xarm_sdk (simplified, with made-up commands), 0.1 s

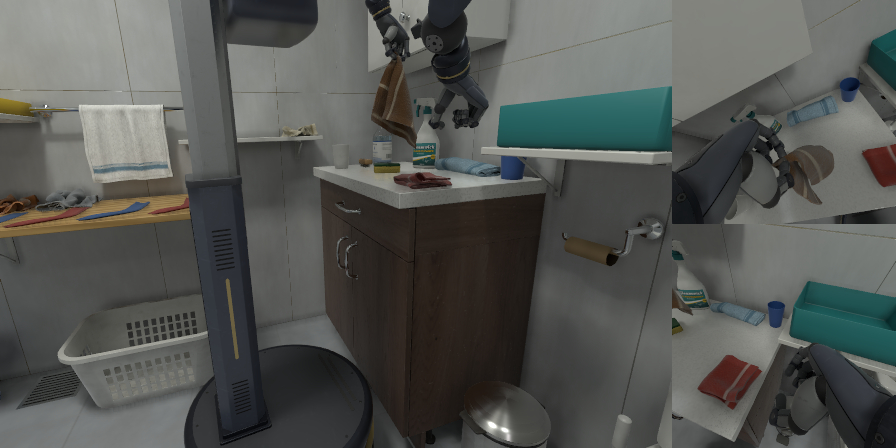R 366 -227 1003, 4 50 -87, 100 -8 0, 16, tips 17 25 107, 17 68 108, 7 44 74, -10 40 66, -22 39 59. L 472 142 1214, -19 -14 -97, -97 -12 20, 0, tips 18 -38 106, 20 -54 107, 7 -45 62, -10 -43 56, -22 -42 51. Base. Camera -162 -812 1000, 38 89 -26, 91 -41 -3
right.set_servo_cartesian([365.5, -227.2, 1002.5, 179.9, -30.1, 85.4])
right.set_gripper_position(142)
right.move_thumb(17.3, 25.1, 106.8)
right.move_index(17.4, 68.4, 107.5)
right.move_middle(6.5, 43.9, 73.7)
right.move_ring(-9.9, 40.0, 66.1)
right.move_little(-21.5, 39.2, 59.4)
left.set_servo_cartesian([471.9, 141.9, 1214.1, 168.2, -6.3, -81.7])
left.set_gripper_position(0)
left.move_thumb(18.4, -38.3, 106.3)
left.move_index(19.9, -53.6, 106.6)
left.move_middle(6.5, -45.2, 62.5)
left.move_ring(-10.0, -42.6, 56.1)
left.move_little(-21.9, -41.8, 50.8)
base.move(0.0, 0.0, 0.0)

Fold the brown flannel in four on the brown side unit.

right.set_servo_cartesian([365.4, -227.1, 1002.6, 179.9, -30.0, 85.4])
right.set_gripper_position(146)
right.move_thumb(17.6, 25.4, 106.2)
right.move_index(17.5, 68.3, 107.5)
right.move_middle(6.5, 43.9, 73.2)
right.move_ring(-10.0, 40.7, 65.9)
right.move_little(-21.3, 39.3, 59.4)
left.set_servo_cartesian([471.9, 142.2, 1214.3, 168.2, -6.4, -81.7])
left.set_gripper_position(5)
left.move_thumb(18.9, -48.2, 100.4)
left.move_index(21.0, -46.0, 102.7)
left.move_middle(6.5, -45.0, 63.2)
left.move_ring(-10.1, -42.2, 56.2)
left.move_little(-21.5, -41.6, 50.8)
